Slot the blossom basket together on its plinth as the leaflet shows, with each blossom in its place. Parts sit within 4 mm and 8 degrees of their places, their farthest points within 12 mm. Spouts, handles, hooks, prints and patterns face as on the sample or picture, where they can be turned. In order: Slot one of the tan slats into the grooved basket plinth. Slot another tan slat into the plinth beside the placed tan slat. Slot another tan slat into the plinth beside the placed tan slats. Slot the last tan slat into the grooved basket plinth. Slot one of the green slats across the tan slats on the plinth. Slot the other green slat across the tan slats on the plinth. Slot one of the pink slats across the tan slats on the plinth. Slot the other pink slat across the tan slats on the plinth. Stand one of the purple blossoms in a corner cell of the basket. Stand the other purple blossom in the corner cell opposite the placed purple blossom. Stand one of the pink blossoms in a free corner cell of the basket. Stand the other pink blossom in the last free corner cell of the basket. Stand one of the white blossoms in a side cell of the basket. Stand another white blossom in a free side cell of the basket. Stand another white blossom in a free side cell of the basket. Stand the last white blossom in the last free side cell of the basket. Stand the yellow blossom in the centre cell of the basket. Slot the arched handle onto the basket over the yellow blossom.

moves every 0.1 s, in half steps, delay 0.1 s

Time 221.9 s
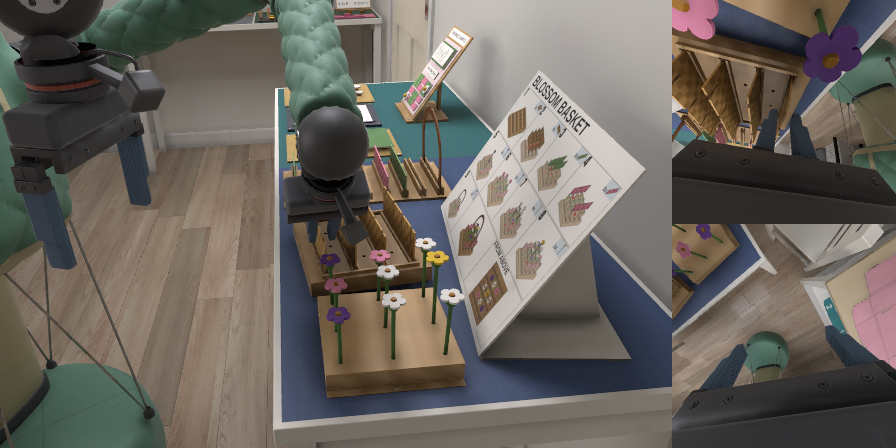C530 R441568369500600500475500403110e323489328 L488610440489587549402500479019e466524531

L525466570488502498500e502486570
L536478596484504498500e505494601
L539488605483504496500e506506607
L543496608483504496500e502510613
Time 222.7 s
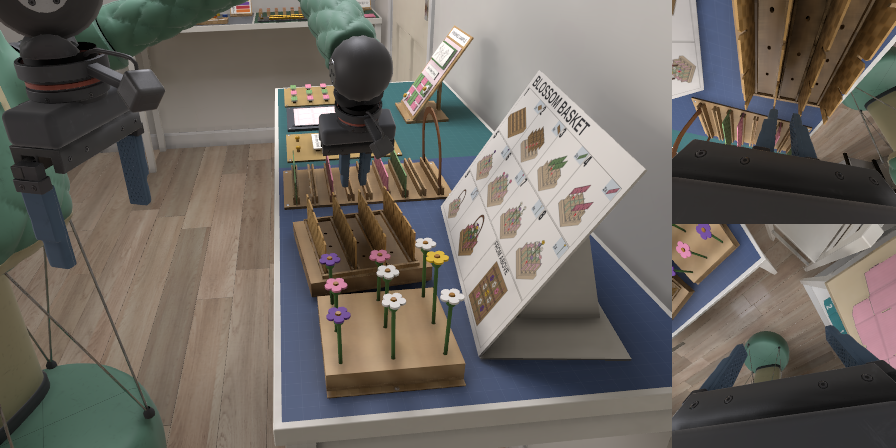C530 R441568369500600500475500403110e323489328 L502603473495595532401500483019e464521572

L539502605481502497500e483530604
L542502606483502496500e478532603
L540502607483504496500e476534598
L541502604484504498500e474536592
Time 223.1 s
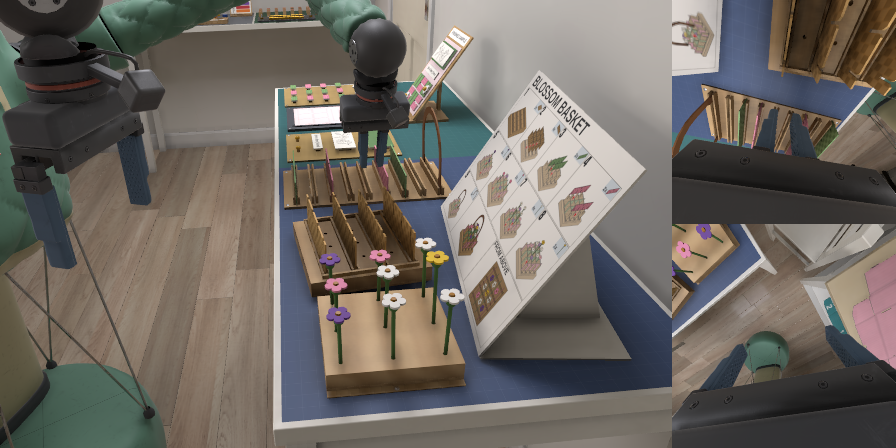C530 R441568369500600500475500403110e323490328 L511604494497598520401500485019e460525596

L541504604482504498500e471538589
L538510603482504498500e470542583
L538516603484504498500e469544579
L531522584486502497500e478542558
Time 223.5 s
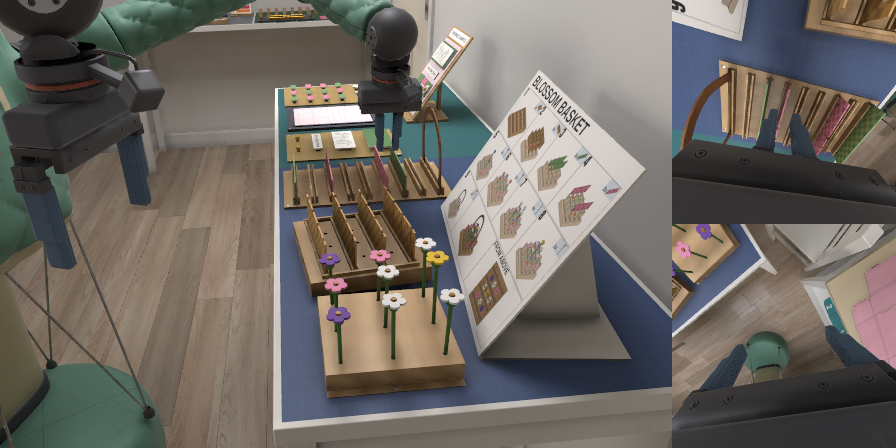C530 R441568369500600500475500403110e323490328 L519606515499600508401500488019e452532617

L523530564490502497500e488540539
L515532537493502498500e497530519
L506524515
L499512503500500500500
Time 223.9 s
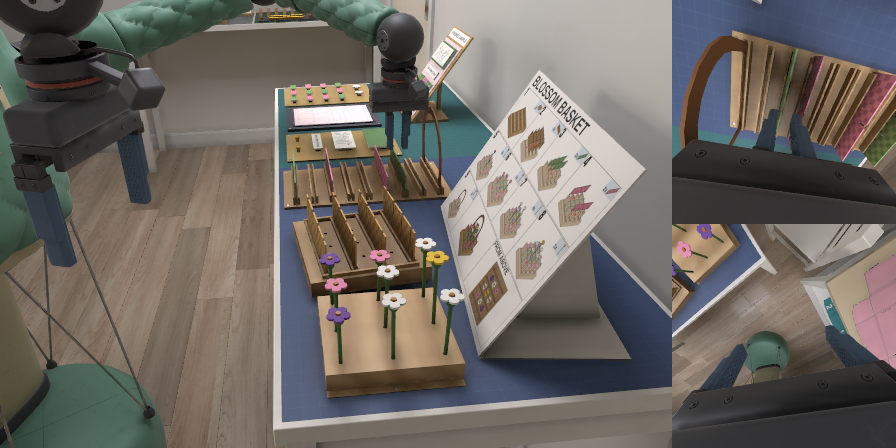C530 R441568369500600500475500403110e323490328 L525612529500600500400500490019e448539628

hold
hold
hold
hold
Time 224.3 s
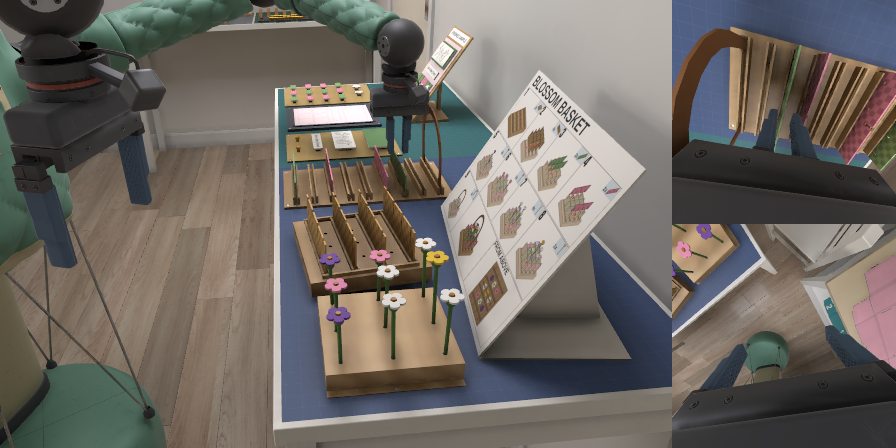C530 R441568369500600500475500403110e323490328 L525614529500600500400500490019e447540628

hold
L499498498
L499498496
hold
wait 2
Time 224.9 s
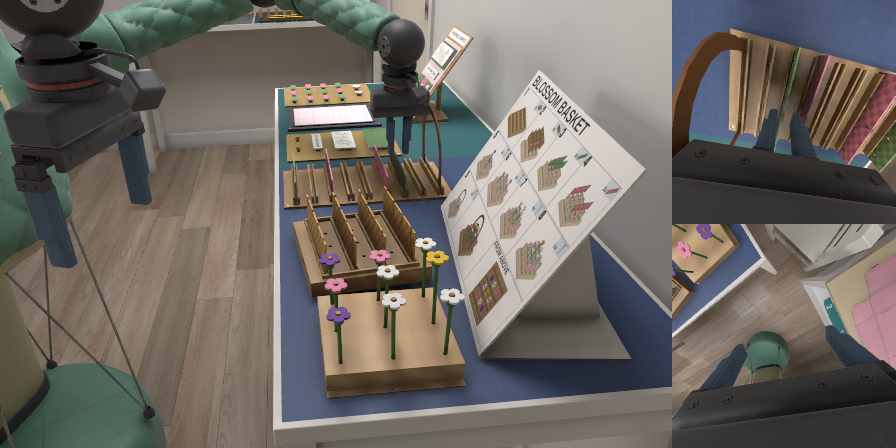C530 R441568369500600500475500403110e323490328 L525614529500600500400500490019e448540628

L498508501
L498522501
L498534501
L498538501
L498532501e514512486
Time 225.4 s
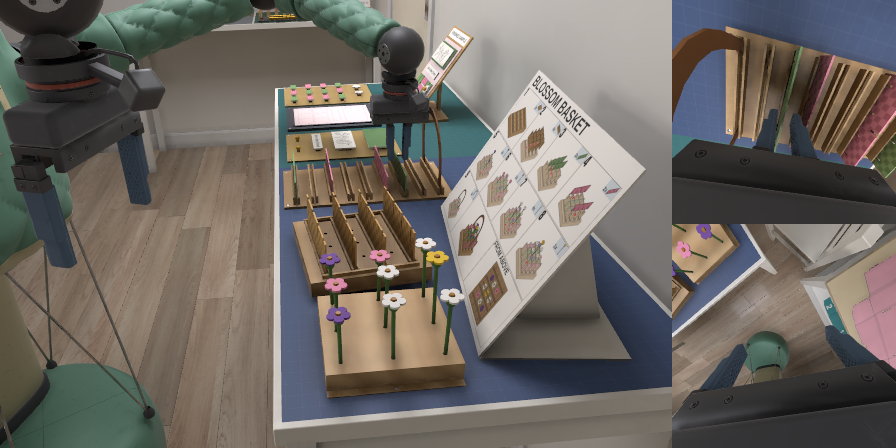C530 R441568369500600500475500403110e323490328 L525619529500600500400500490019e449542628

L498522501
L498508501
hold
hold
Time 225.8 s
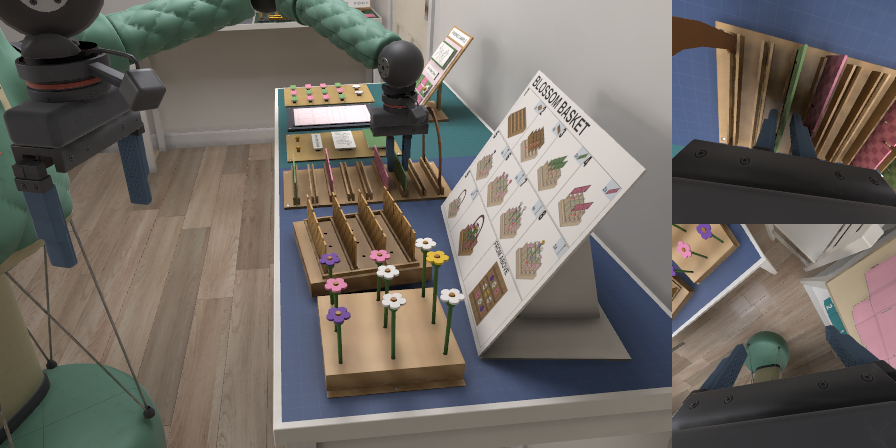C530 R441568369500600500475500403110e323489328 L525624529500600500400500490019e449543627

L497496499500500500481
hold
hold
hold
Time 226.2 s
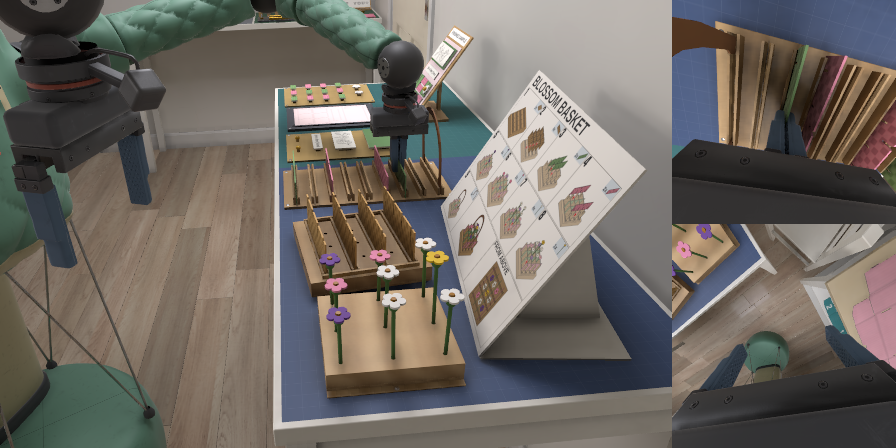C530 R441568369500600500475500403110e323490328 L525624528500600500400500490002e449543627

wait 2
L498482501
L498464501
L496444495500496500500
L493438488500490500500e506478483
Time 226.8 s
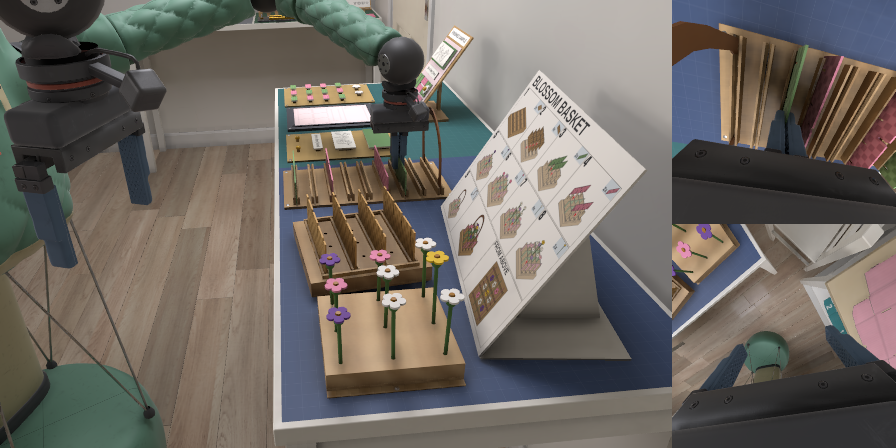C530 R441568369500600500475500403110e323490328 L525621528500600500400500490002e449542627

L489434468500480500500e512470470
L485440450500470500500e518468459
L482452438500464500500e522472453
L481460436500462500500e523474450
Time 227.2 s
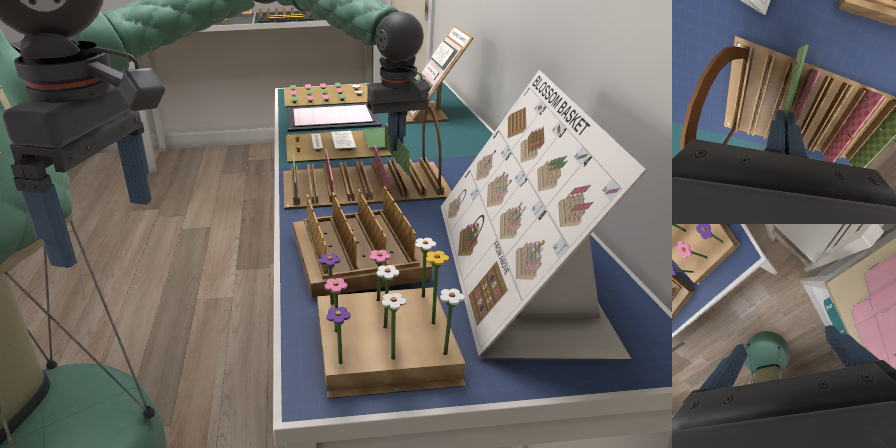C530 R441568369500600500475500403110e323490328 L523609523500600500403500477002e449536624

L481470436500462500500e524478447
L481474436500462500500e524480447
L481478436500462500500e524482446
L482480438500462500500e522482446
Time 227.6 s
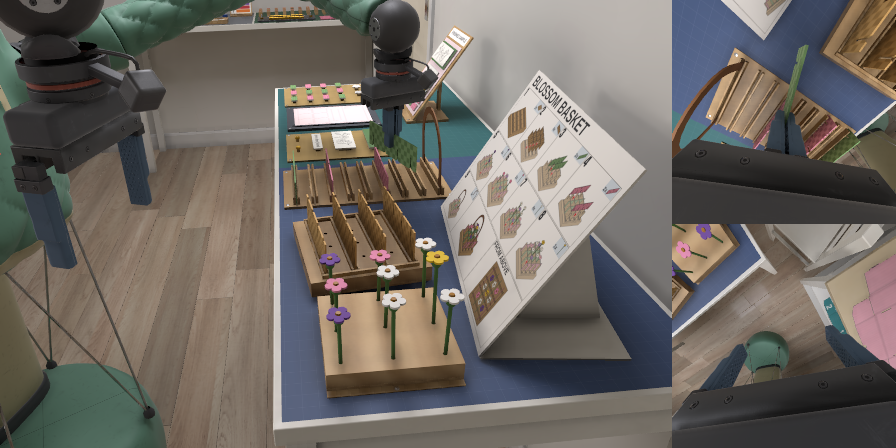C530 R441568369500600500475500403110e323490328 L520603509500600500412500452002e452530616

L480482439500460500500e522484446
L481482436498460501500e521482444
L482482438497462499500
L482482438500462500500
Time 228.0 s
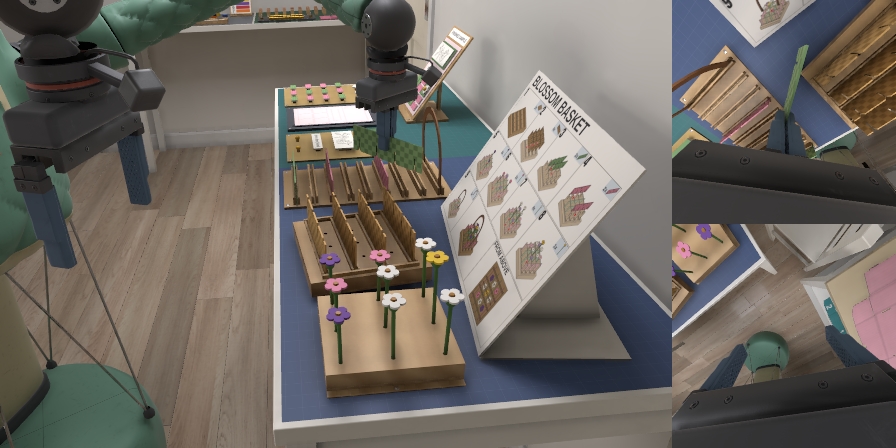C530 R441568369500600500475500403110e323489328 L516599496500600500429500429002e455525606

L480480439500462500500
L480482439500462500500e516480438
L480482439499460498500e514478437
L480482439500460500500e514480437
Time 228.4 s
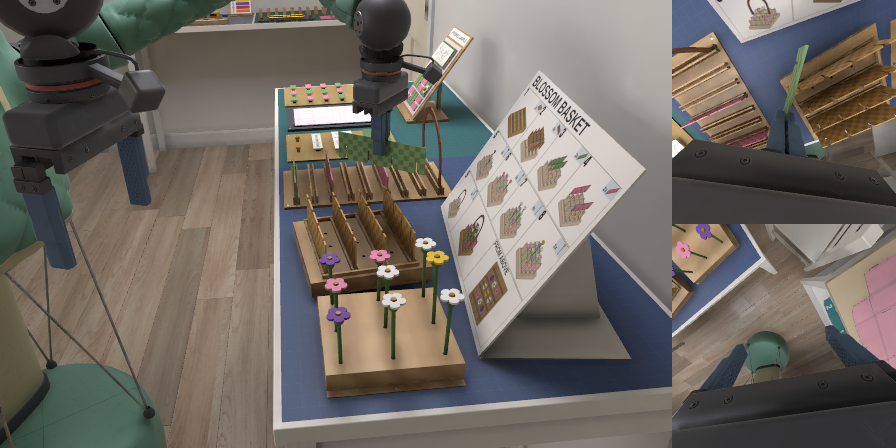C530 R441568369500600500475500403110e323490328 L513596483500600500451500413002e458521596

L483482440500462500500e514484437
L482482438498462501500e513484435
L482486438497462499500
L480488439499460498500
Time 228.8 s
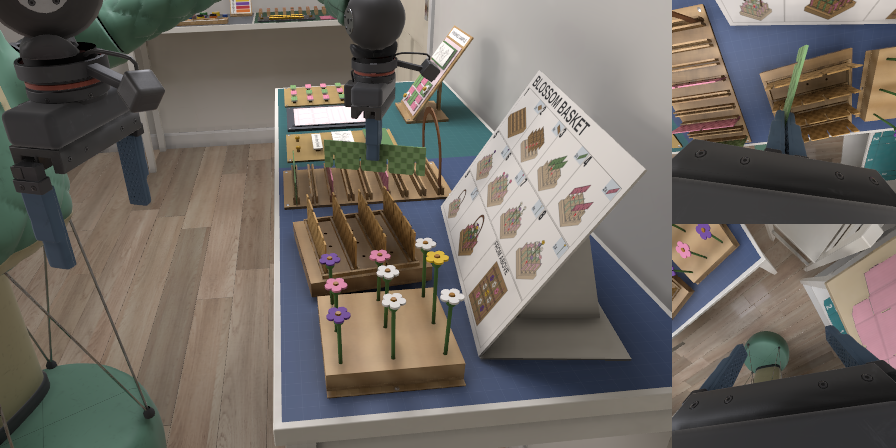C530 R441568369500600500475500403110e323489328 L509593470500600500476500403002e459515585

L480492439500462500500
L480498439500462500500e510492427
L484512444500464500500e510496432
L485522452500468500500e512504437
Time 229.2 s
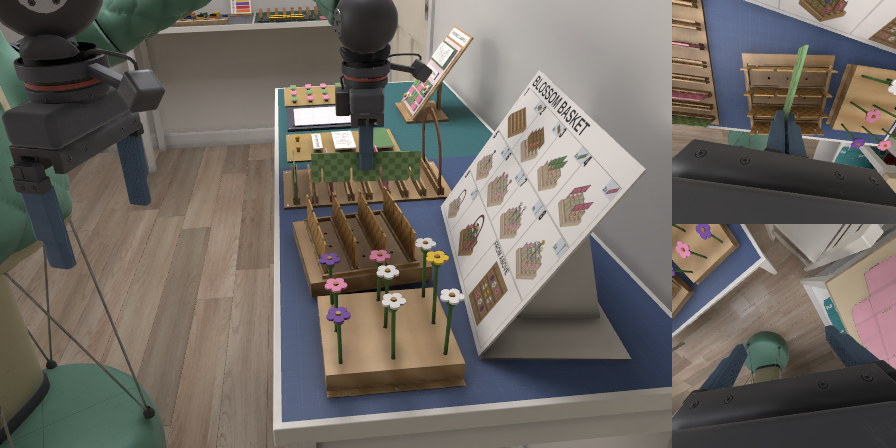C530 R441568369500600500475500403110e323489328 L505592457500600500504500400002e460511573

L489536468498478501500e515518456
L494544485497488499500e516524470
L497538497
L498522501
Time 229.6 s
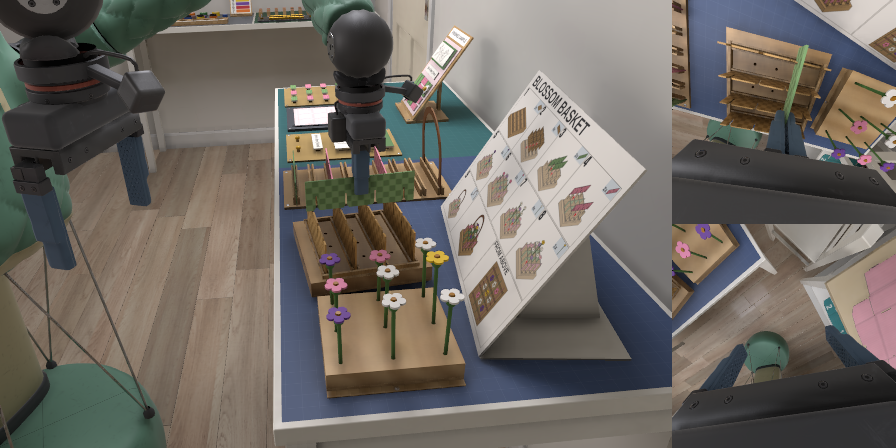C530 R441568369500600500475500403110e323489328 L503599450500600500521500402002e461512565

L497508503
hold
hold
hold
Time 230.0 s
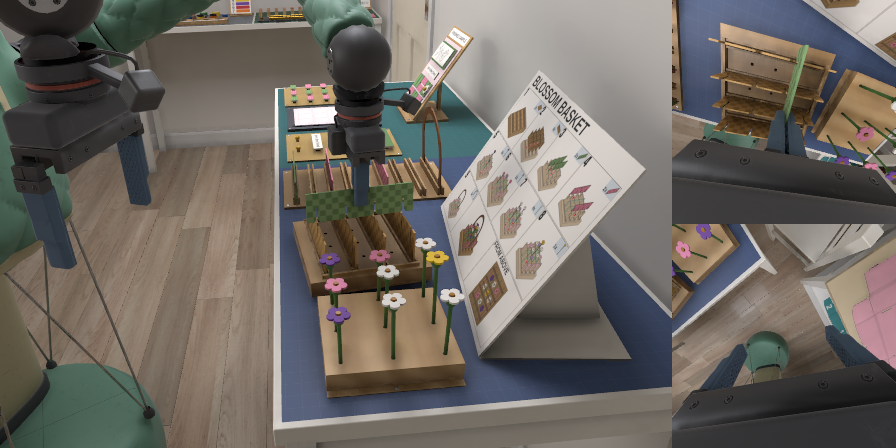C530 R441568369500600500475500403110e323489328 L503603449500600500521499402002e462513565

L499498503
hold
hold
L500498504
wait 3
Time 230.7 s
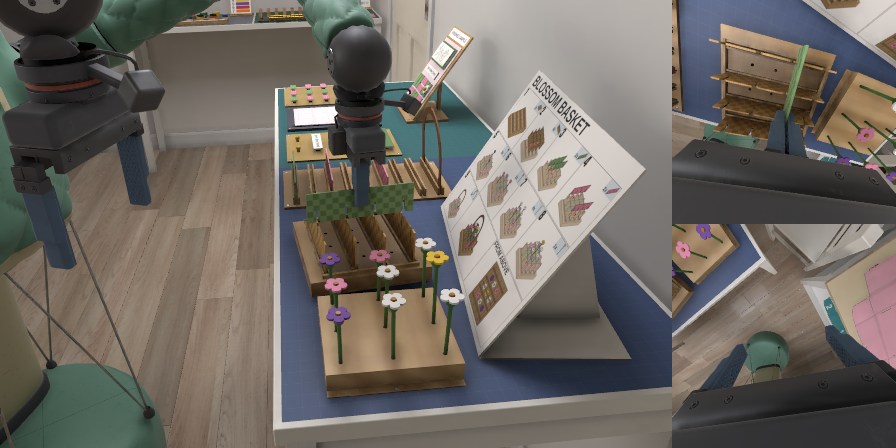C530 R441568369500600500475500403110e323489328 L503603450500600500521499402002e462513565

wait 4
L499500503
L499504503
L499508503
L499512503
L499514503
